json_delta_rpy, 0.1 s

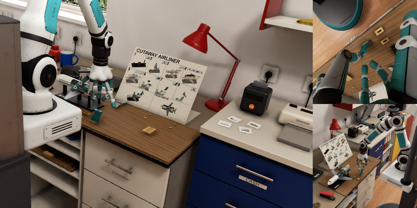R 445 112 132, 1 0 -100, 100 8 1, 25, tips 0 -20 147, 112 -37 130, 12 17 146, -12 17 147, -113 -37 129. Base. Camera -449 -786 661, 77 51 -39, 60 -79 13

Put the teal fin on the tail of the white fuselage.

{"arm": {"position": {"x": 0.2, "y": -0.5, "z": -1.3}}}
